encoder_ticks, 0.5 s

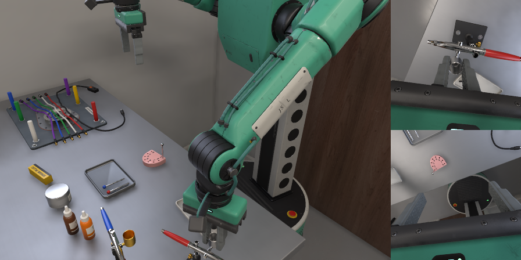R joints 110 6 -93 79 -70 93 -106, 572 80 331, 0 0 -100, 0 -100 0, 110. L joints -52 132 7 78 135 -52 27, 591 589 98, -1 0 -100, 54 -84 -1, 21. Torso joints 619. Camera 813 944 620, -39 -75 -53, -89 46 0
3300,2113,992,2951,1247,3105,838,110,1454,3552,2128,2935,3582,1459,2358,21,619

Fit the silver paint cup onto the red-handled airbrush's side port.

3300,2112,991,2950,1247,3105,838,110,1453,3553,2129,2931,3578,1466,2361,0,619
